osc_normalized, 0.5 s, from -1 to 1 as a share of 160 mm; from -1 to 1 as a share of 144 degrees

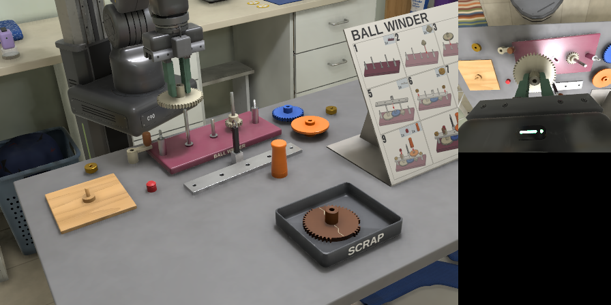R 452 -216 154, 0 -1 -100, 32 95 -1, 21. Camera 1176 -895 543, -58 65 -48, 77 63 -7

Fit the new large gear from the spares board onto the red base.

[0.009, 0.046, -0.119, -0.001, 0.000, 0.002, 1.00]
